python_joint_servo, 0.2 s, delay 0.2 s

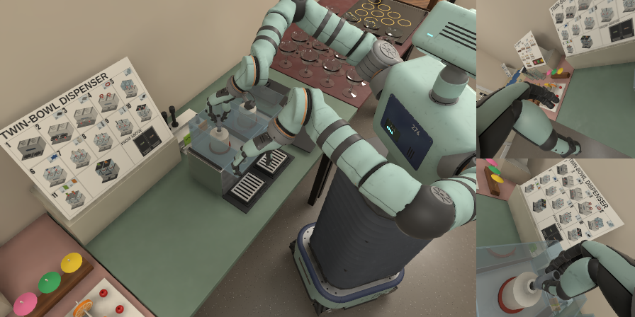R joints 111 69 -96 104 98 -88 112, 566 -236 1086, 1 0 -100, 91 -40 1, 9, tips 12 28 104, 20 49 105, 5 50 105. L joints 114 43 -77 92 108 -101 109, 542 19 1162, 1 0 -100, -100 -4 -1, 65, tips 13 0 105, 20 -78 106, 6 -78 105. Torso joints 256. Base. Camera 718 477 1807, -18 -60 -78, -96 28 1
right.servo_j([1.930, 1.199, -1.667, 1.813, 1.704, -1.535, 1.961])
right.gripper.move(0.009)
right.move_thumb(0.012, 0.028, 0.104)
right.move_index(0.020, 0.049, 0.105)
right.move_middle(0.005, 0.050, 0.105)
left.servo_j([1.993, 0.746, -1.349, 1.606, 1.877, -1.761, 1.897])
left.gripper.move(0.065)
left.move_thumb(0.013, 0.000, 0.105)
left.move_index(0.020, -0.078, 0.106)
left.move_middle(0.006, -0.078, 0.105)
torso.move(0.256)
base.move(0.000, 0.000, 0.000)

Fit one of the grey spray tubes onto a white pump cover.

right.servo_j([1.908, 1.206, -1.666, 1.829, 1.661, -1.508, 1.977])
right.gripper.move(0.000)
right.move_thumb(0.014, 0.040, 0.100)
right.move_index(0.019, 0.044, 0.103)
right.move_middle(0.005, 0.044, 0.102)
